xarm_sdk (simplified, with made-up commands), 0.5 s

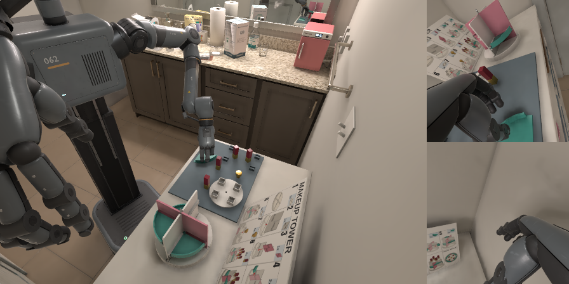R 702 -169 578, -3 23 -97, 86 -49 -14, 96, tips 17 -13 122, 29 106 123, 6 107 125, -18 107 121. L 398 286 58, 1 -2 -100, -82 57 -1, 29, tips 17 -24 123, 26 -70 124, 6 -69 125, -13 -40 67. Camera 910 -172 769, -52 52 -68, 69 72 3
right.set_servo_cartesian([701.5, -168.9, 578.3, -171.8, -10.9, 58.8])
right.set_gripper_position(850)
right.move_thumb(16.8, -12.7, 121.9)
right.move_index(29.1, 106.0, 123.5)
right.move_middle(5.6, 107.0, 124.6)
right.move_ring(-18.0, 106.8, 121.1)
left.set_servo_cartesian([397.8, 286.3, 58.3, -179.2, -0.5, -125.0])
left.set_gripper_position(259)
left.move_thumb(16.7, -23.8, 123.4)
left.move_index(25.6, -69.9, 124.3)
left.move_middle(5.6, -69.3, 124.5)
left.move_ring(-13.1, -40.2, 66.5)

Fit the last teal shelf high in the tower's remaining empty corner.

right.set_servo_cartesian([701.7, -168.7, 578.3, -171.8, -10.9, 58.8])
left.set_servo_cartesian([399.3, 286.6, 30.1, -179.2, -0.5, -125.0])
left.set_gripper_position(126)
left.move_thumb(16.8, -31.5, 123.4)
left.move_index(25.3, -62.2, 124.3)
left.move_middle(5.6, -59.5, 124.6)
left.move_ring(-13.1, -40.2, 66.7)
